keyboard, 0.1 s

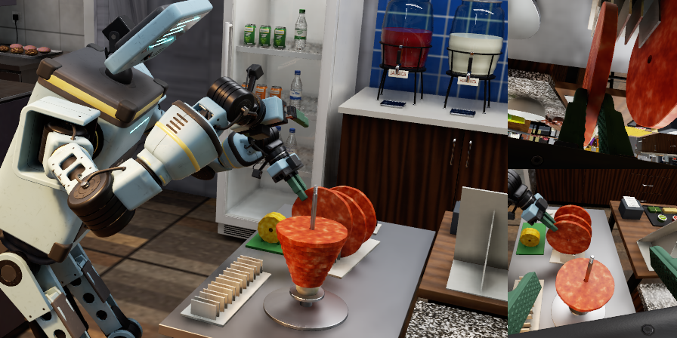R 73 355 1425, 50 43 75, 86 -36 -36, 110. L 180 651 1828, 61 71 -35, 51 -1 86, 13. Base. Camera 869, 2 30 95, 100 -5 0

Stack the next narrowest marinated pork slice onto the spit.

L> a1 r12 s6 i1 e4 l4 x13
